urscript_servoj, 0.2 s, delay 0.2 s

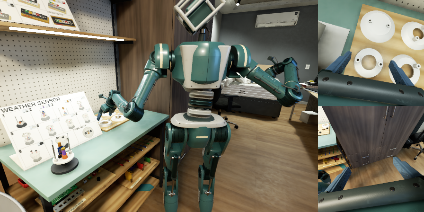R joints -42 41 79 114 113 -89 116, 265 -489 342, 70 48 -53, 66 -72 22, 110. L joints -35 21 44 114 -160 68 32, 225 598 73, 30 47 -83, 84 -55 -1, 98. Torso joints 489. Base. Camera -868 270 504, 95 -5 -31, -5 -100 1
servoj([-0.7317, 0.7162, 1.3717, 1.9824, 1.9775, -1.5484, 2.0238]) # right
rq_move(0) # right
servoj([-0.6056, 0.3744, 0.7719, 1.9865, -2.7848, 1.1924, 0.5606]) # left
rq_move(27) # left
set_torso([0.489])
set_base([0.000, 0.000, 0.0000])

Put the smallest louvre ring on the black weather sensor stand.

servoj([-0.5883, 0.3520, 0.7360, 1.9212, -2.8182, 1.1219, 0.5537]) # left
